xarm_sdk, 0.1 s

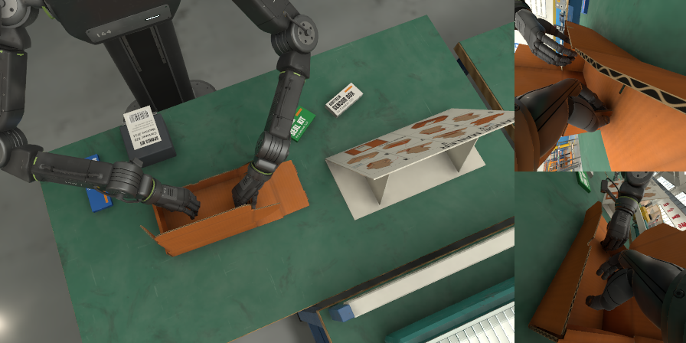R 505 -51 860, 25 -6 -97, 30 95 2, 41, tips 13 13 104, 17 66 105, 3 66 105, -10 66 102, -23 67 92. L 559 114 816, 54 0 -84, 0 100 0, 0, tips 12 -29 104, 17 -38 103, 3 -42 103, -10 -42 102, -23 -42 92. Base. Camera 801 36 1927, -28 12 -95, 38 93 0
right.set_servo_cartesian([505.2, -51.5, 860.3, 178.8, 15.0, 162.4])
right.set_gripper_position(429)
right.move_thumb(12.5, 12.5, 104.5)
right.move_index(17.4, 65.9, 105.5)
right.move_middle(3.3, 65.6, 105.3)
right.move_ring(-10.5, 66.4, 102.0)
right.move_little(-23.1, 67.4, 91.6)
left.set_servo_cartesian([558.8, 114.1, 815.8, -179.8, 32.6, -180.0])
left.set_gripper_position(0)
left.move_thumb(11.6, -28.6, 104.2)
left.move_index(17.4, -38.0, 103.3)
left.move_middle(3.5, -41.8, 103.4)
left.move_ring(-10.0, -41.9, 102.2)
left.move_little(-23.1, -42.0, 92.3)
base.move(0.0, 0.0, 0.0)

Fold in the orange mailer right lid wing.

right.set_servo_cartesian([510.7, -46.6, 816.2, 179.0, 15.2, 162.6])
right.set_gripper_position(426)
right.move_thumb(12.6, 12.1, 104.5)
right.move_index(17.4, 66.5, 105.5)
right.move_middle(3.2, 66.2, 105.3)
right.move_ring(-10.5, 66.2, 102.0)
right.move_little(-23.0, 67.2, 91.6)
left.set_servo_cartesian([559.9, 116.4, 800.4, -180.1, 31.9, -180.2])
left.move_thumb(14.6, -45.6, 98.2)
left.move_index(17.2, -34.8, 102.0)
left.move_middle(3.6, -41.2, 103.2)
left.move_ring(-9.8, -40.7, 101.7)
left.move_little(-23.0, -41.1, 92.0)
